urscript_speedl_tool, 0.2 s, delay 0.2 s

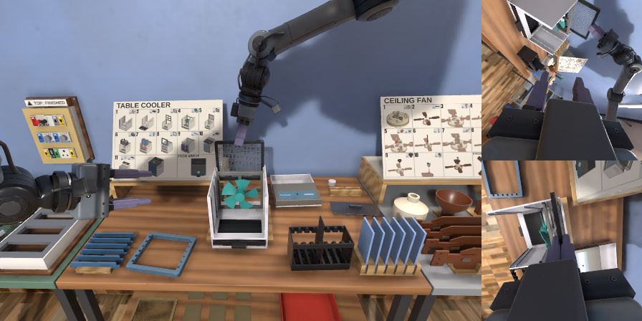R -14 327 805, -25 97 0, 4 1 100, 6. L -207 286 467, 69 35 63, 6 -90 43, 44. Base. Camera 608, -1 44 90, 100 3 0

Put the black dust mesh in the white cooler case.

speedl(in_tool([-0.046, 0.001, 0.168, 0.00, 0.00, 0.00]), a=5) # right
rq_move(255) # right
speedl(in_tool([0.000, 0.000, 0.000, 0.00, 0.00, 0.00]), a=5) # left
rq_move(135) # left
set_base([0.000, 0.000, 0.00])
